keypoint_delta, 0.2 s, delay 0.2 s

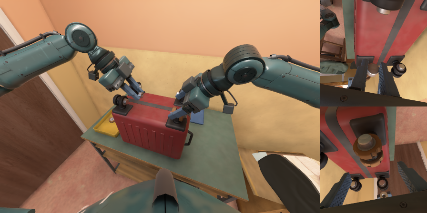R 56 242 289, -53 78 32, -34 15 -93, 88. L -82 220 330, 54 84 6, 32 -27 91, 21. Base. Head 2 41. Camera 592, 0 65 76, 100 0 0

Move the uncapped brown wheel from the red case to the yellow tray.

R504517504489504473508495520 L500500500493506481507494519 B500500500
